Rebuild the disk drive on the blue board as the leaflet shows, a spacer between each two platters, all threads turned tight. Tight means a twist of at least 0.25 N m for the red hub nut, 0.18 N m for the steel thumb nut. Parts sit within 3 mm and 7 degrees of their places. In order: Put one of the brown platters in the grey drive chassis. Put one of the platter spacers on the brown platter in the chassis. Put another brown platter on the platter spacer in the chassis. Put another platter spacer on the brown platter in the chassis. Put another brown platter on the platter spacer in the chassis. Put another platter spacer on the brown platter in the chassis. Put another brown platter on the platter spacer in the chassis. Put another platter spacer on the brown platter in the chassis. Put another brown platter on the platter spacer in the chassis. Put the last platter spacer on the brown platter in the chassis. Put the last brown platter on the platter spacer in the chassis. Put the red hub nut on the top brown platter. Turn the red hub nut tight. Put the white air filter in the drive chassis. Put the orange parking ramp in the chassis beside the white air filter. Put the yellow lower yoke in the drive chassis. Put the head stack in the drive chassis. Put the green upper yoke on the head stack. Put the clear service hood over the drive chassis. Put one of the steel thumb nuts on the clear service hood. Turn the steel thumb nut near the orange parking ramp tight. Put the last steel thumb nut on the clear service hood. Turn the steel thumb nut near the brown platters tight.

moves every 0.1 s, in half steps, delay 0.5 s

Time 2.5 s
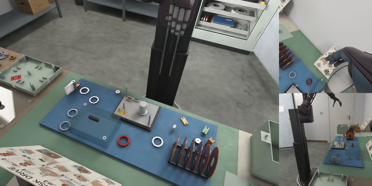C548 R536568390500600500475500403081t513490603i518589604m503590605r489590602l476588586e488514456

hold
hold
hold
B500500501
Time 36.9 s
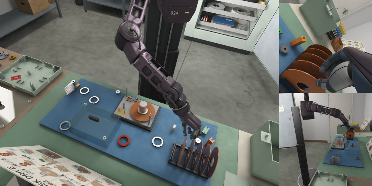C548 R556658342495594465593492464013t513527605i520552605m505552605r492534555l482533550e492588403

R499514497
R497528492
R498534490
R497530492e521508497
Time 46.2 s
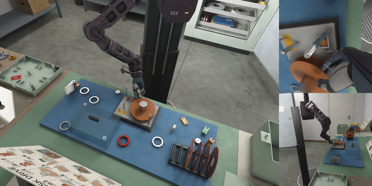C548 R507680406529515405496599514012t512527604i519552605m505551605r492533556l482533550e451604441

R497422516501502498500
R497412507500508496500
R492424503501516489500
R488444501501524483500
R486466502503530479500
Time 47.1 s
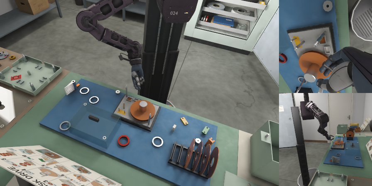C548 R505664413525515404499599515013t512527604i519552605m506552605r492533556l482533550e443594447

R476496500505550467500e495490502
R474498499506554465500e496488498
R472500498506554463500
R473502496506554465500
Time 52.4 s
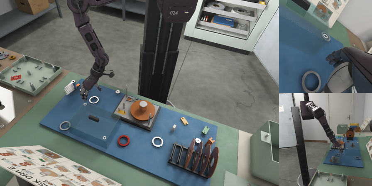C548 R444682412500600500430500429081t513490603i518589604m503589606r490588602l476584588e436582457

hold
Rl500500501
Rt500506501i500496501m500496500r500496500l500498501
R502512501t500509501i500492501m500488500r500488500l500492504
R502530501t500509501i500492501l500495502e509524486
R503540499t499506500i500494500m500495500r500496499l500496502e510526483
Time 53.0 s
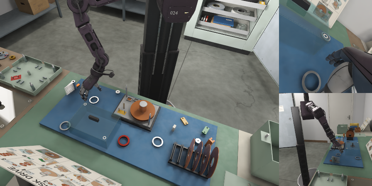C548 R444682412500600500430500429081t513489603i518589604m503589605r490591603l476588586e436582457

R503536499t499502500i500499500r500497500
R502532501t500507501i500497501m500498500r500498500
R502528501t500503500i500499500m500499500
R502518501t500507500i500496500m500498500
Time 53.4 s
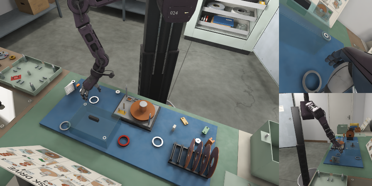C548 R444684412500600500430500429074t513496604i517583605m503582605r490583603l477581589e436583457

Rt500509500i500495500m500498500
Rt500497500i500499500m500499500
R503502499
hold
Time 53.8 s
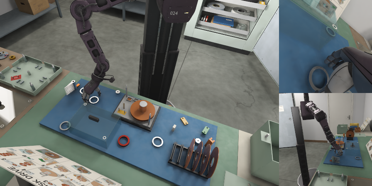C548 R444691412500600500430500429064t513502605i517579606m503578605r490578602l477579590e439588454

Rt500500499i500498500m500496501r500497500l500497501
Rt500502500i500496500m500495501r500496500l500495501
Rm500495500r500496500l500496501
Rt500504500i500496500r500496500l500494500
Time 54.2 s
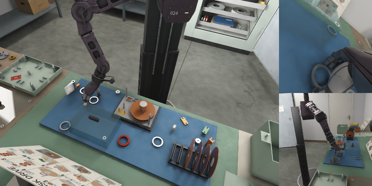C548 R444693412500600500430500429056t513508605i517575606m503577605r490578602l477579590e439590454

Ri500496500r500496500l500494500
Rt500503500i500496500m500495500r500495500l500494500
Rt500504500i500496500m500495500r500495500l500494500
Ri500496500m500495500r500495500l500494500
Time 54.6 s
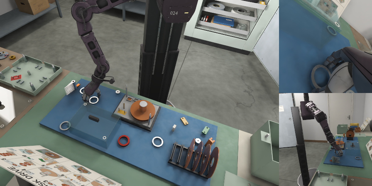C548 R444693412500600500430500429055t513507605i517574606m503576605r490575602l477575591e439590454

Ri500495500m500495500r500495500l500494500
Rt500499500i501500500m500495500r500495500l500494500
Ri500501500m500495500r500495500l500494500
R504502502t500504500i500499500m500499500r500501500l500505500
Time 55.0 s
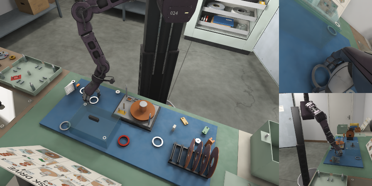C548 R444693412500600500430500429051t512508605i517571606m503572605r490570602l477568592e439590454

Rt501509500i500496500m500499500
Rt501514499i500494500m500498500
Rm500496500
Ri500493499m500494499r500499500
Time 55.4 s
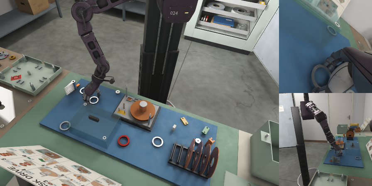C548 R444693412500600500430500429049t512508605i518570606m503569605r490564602l477560592e439590454

Ri500492499m500493499r500498500l500499500
Rt501512498
hold
hold
R502494501
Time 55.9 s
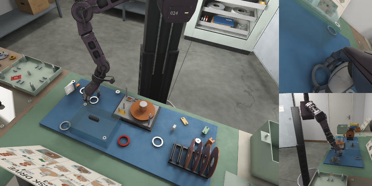C548 R444693412500600500430500429047t513511605i518570606m503571605r490565602l476566592e439590454

R504484500
R516464494500492500500
R536450489500482500500
R569448480500468500500
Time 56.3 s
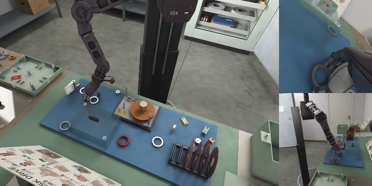C548 R444693412500600500430500429046t513511604i518569605m503569605r490563602l476565592e439590454

R598450471500454500500
R615454464500442500500
R622456463500438500500
R626458463500438500500
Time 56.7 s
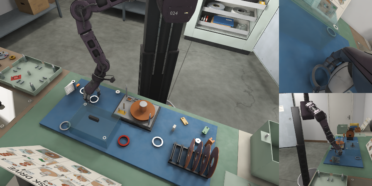C548 R445689412500600500431500428046t513511604i518569605m503569605r490563602l476565592e438588455

R629456462500438500500
R625458462500438500500e516510461
R627458461501436498500
R617464463501442498500
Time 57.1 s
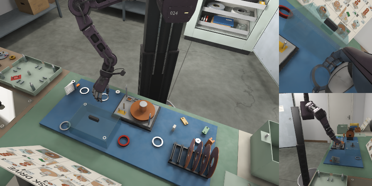C548 R463679406500600500456500410046t513511604i518569605m503569605r490563602l476565592e437584454

R601474470500450500500
R574494480498464499500
R545516488499478497500
R520520496501490498500
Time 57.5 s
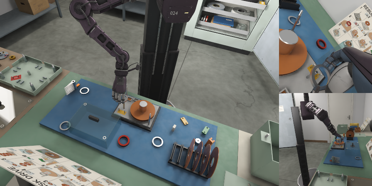C548 R488670399499600500499500400046t513511604i518569605m503569605r490563602l476565592e440587448

R507510499500496500500
hold
hold
R503508504497500501500
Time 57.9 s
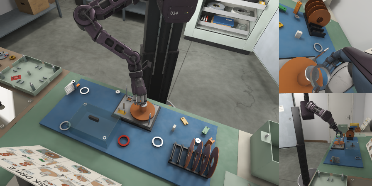C548 R509665392499600500534500406046t513511604i518569605m503569605r490563602l476565592e446590439

R503516504496500500500
R503524504496500500500
R501530503
R502540501
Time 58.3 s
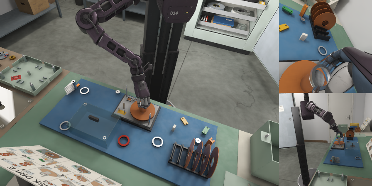C548 R512668391500600500539500408046t513511604i518569605m503569605r490563602l476565592e448592437

R502544501e514520493
R503544499
R500538500
R502522501
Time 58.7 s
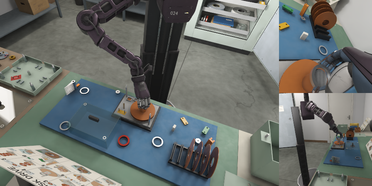C548 R512671392500600498539498408046t513510604i518569605m503569605r490563602l476565592e448594438

R502506501
hold
Rt499513499i499493500m501495500
hold
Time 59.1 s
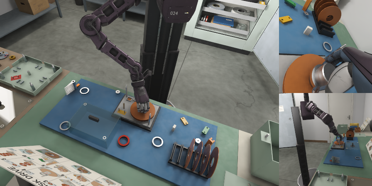C548 R512679392500600497539498408046t513510604i518569605m503569605r490563602l476565592e451599437

Rt500510499i499495499m501496499
Rt500503500i500498500m500498500
Rt501499500i501501500m499501500r500501500l500501500
Rt501497500i501503500m499503500r500504500l500504500
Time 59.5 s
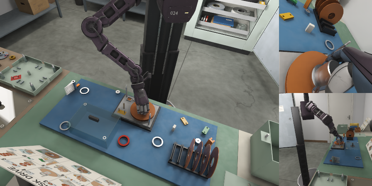C548 R512682392500600497539498408046t513510604i518569605m503569605r490563602l476565592e452600437

Rt501495500i500505500m500505500r500506500l500505500
Rt500492500i500507500m500508500r500513500l501510500
Rt500491500i499504500m500506500r500510500
Rt500492500
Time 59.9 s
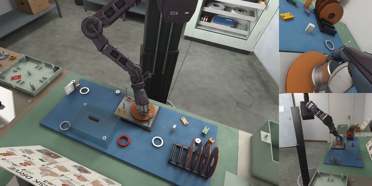C548 R512682392500600497539498408047t512510604i518569605m504569605r490563602l476565592e452600437

R502496501l500502499
R502470501t500497500
R502440501t501500500m500499500
R502428501t500503500
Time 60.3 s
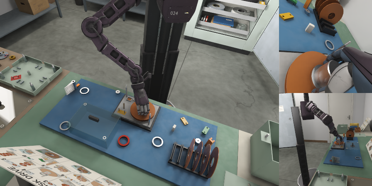C548 R512682392500600497539498408058t513505604i518576605m503576606r490573603l477574592e452600437

R501438503
R502464501
R502486501t500501500
Rt500501500
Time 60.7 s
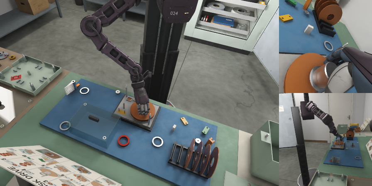C548 R512680392500600497539498408065t513499604i517576605m503578605r490576602l477575592e451599437

hold
hold
Rt500499500i500502500r500499500
Rt500495500i501506500m501504500r500485497l500498501
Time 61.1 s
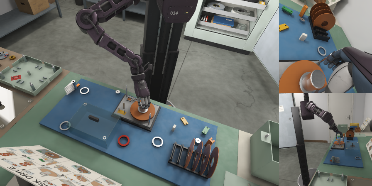C548 R512668392500600497539497408062t513502604i517576605m503577605r490576602l477575592e447593438

Rt500490500i502510500m501508500r501465483l503474498
Rt500489499m502511500r502460462l505458481
Rt500492499i502507499m502509500r501474459l504464463
Rr500492473l501484464
Rr501499491l500498479
Rr501500498l500501491
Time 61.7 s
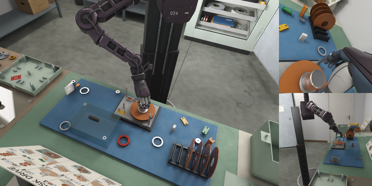C548 R512668392500600497539498408067t513499604i518580605m504579606r490567601l477573592e447593438

R505496498t500505501i500495500m500495499r501500497l501501495
R515478487500494504500t500516501i500488500m500489499
R532460471501486507500i500489500m500489500
R562460445500470513500t500512500i500493499m500487500e540484435
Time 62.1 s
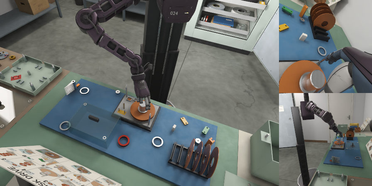C548 R512668392500600497539498408081t513490603i520588605m506589606r491534559l482532557e447593438

R586472421500458518500t500512500i500492499m500488500
R600478406497454516500t500514500i500489500m500488500
R600480406494454513500t500514500i500488500m500488500
R598480410489454508500t500511500i500488500m500488500
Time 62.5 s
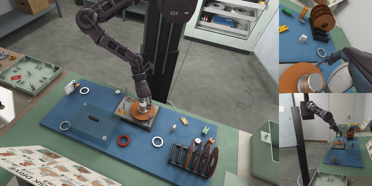C548 R513665390498600497541498409068t513499605i520578607m506582605r492534556l482533550e448592437

R598478411487456505500t500510500i500488500m500488500
R597480413481458502500t500501500i500498500m500499500e596478444
R595480412476460500500t501510497i499495498m499495498r500500498l500500499e598478452
R588484418474466499500t500501499i500498499m500498499r500500499l500499500
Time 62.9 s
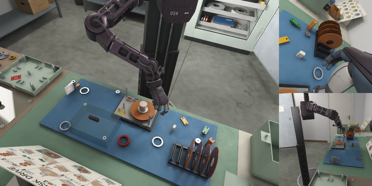C548 R530660374489599495565503424040t513515605i520567605m506567605r492534556l482533550e460590421

R574494429477472498500t500510497i499493498m500493498r500500498l500500499
R546514449483482499500t501514495i499491498m500492498r500500497l500500498
R520530467490492498500t499498501i500499501m500499501r500500501l500500501
R502528486t500496501i501503501l500500501
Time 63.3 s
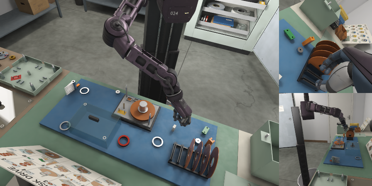C548 R550656354489597481586500448021t513524605i520557605m506557605r492534556l482533550e480586407

R497512496498500499500t500503500i500499500m500498500r499500500l500501500
Rt500499501i500501500m500499500r499500500l500500501
Rt501506498i500496499m500496498r500500498l500500499
Rt499492502i501502501m500503501r500500501l500500501
